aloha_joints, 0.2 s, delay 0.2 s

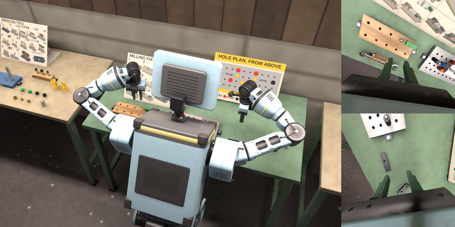R joints 135 60 -80 121 108 -105 -26, 414 -274 167, 0 0 -100, 100 0 0, 46. L joints 137 73 -79 126 -71 108 -111, 379 339 169, 0 0 -100, 23 -97 0, 30. Torso joints 343. Base. Camera -816 -337 1468, 64 25 -73, 33 -94 -4
[2.388, 1.278, -1.381, 2.190, -1.237, 1.882, -1.937, 0.27, 2.357, 1.046, -1.390, 2.111, 1.879, -1.837, -0.457, 0.42, 0.343, 0.000, 0.000, 0.000]

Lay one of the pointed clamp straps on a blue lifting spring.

[2.384, 1.269, -1.384, 2.180, -1.243, 1.880, -1.940, 0.27, 2.352, 1.043, -1.393, 2.099, 1.873, -1.836, -0.466, 0.42, 0.343, -0.064, 0.007, 0.001]
